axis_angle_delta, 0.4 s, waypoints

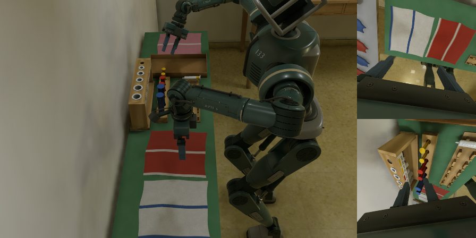R 479 -288 218, 36 50 -79, -85 -17 -50, 35. L 394 367 301, 0 0 -100, 0 -100 0, 110. Base. Camera 346 1184 1195, 5 -72 -69, -100 -3 -4

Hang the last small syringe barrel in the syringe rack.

right position: -4.3 -1.1 -1.3; rotation: -0.67 -0.30 0.68 28.2
base: 0.0 0.0 0.0
